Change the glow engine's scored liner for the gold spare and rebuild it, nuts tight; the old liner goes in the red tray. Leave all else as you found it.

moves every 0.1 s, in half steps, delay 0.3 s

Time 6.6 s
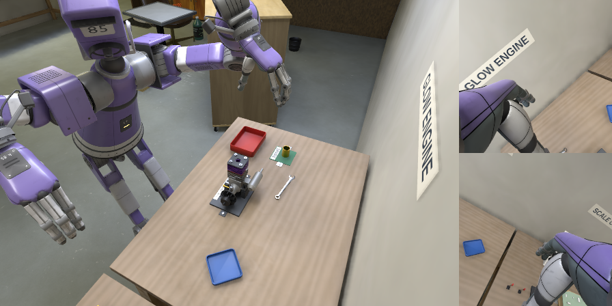C543 R419602324500600500579500438096t515488623i521606624m504606625r487607622e332577361 L516589402500600500421500562096t515512623i521394624m504394625r487393622e504592471

Lm502522461r504532448
Lm501505480r502508471
Lr500501491
Lm500500498r500500496
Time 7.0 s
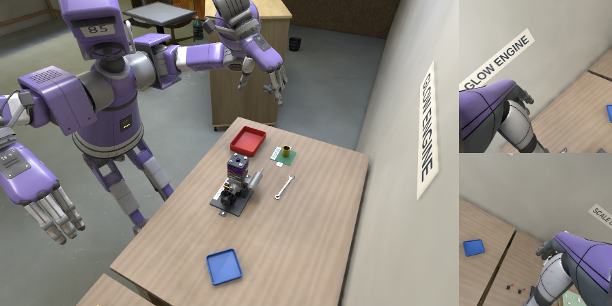C543 R419602324500600500579500438096t515488623i521606624m504606625r487607622e332577361 L516589402500600500421500562073t515512623i516395624m505454586r490459587e504592471

hold
Lr500499498
Lt500499500i500504501
L499512510500504500500t500494502i500512502e506504515
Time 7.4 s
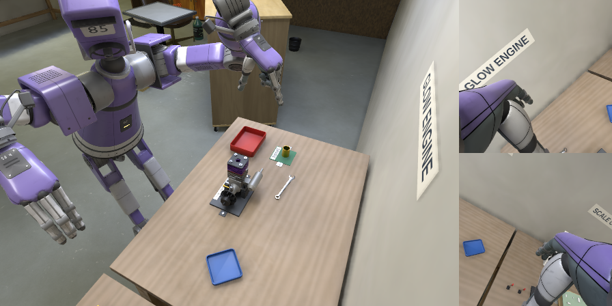C543 R419602324500600500579500438096t515488623i521606624m504606625r487607622e332577361 L516589402500600500421500562072t515512623i515395624m506456574r490460567e504592471

Re500500500 L497528525500510500500t500488501i500517497e516514542
L496546543500518500500t500486500i500514494e524520573
L493566555502524500500t500489497i500511487e525528597
L489568564500528500500t500491493i501511486e518518621
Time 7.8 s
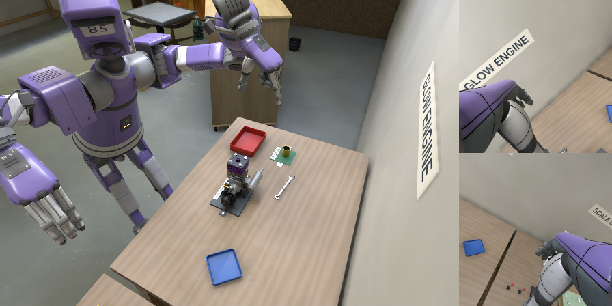C543 R419601324500600500579500438096t515488623i521606624m504606625r487607622e332576361 L515590403500600500423500563064t515509624i515403625m506456574r490460566e505593475

L489578568500528502500t500489486i501511490e511536614
L489580570500528502500t500490485i501510495e503546611
L489578568500528502500t501489489i501509499e495554598
L489574566500528502500t501489495i501505500e487552597
